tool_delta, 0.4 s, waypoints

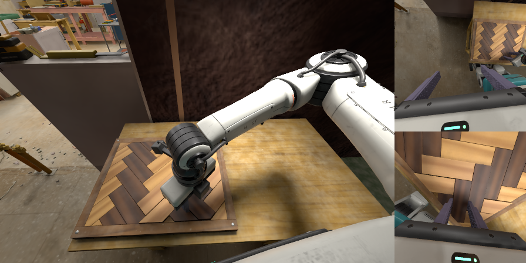R -15 446 149, 0 100 0, 68 0 73, 45. L -436 41 110, 0 100 0, 97 0 24, 128. Base. Head -14 46. Camera 491, 0 72 70, 100 0 0

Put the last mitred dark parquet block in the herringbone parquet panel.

R500500500500500501515 L500500500
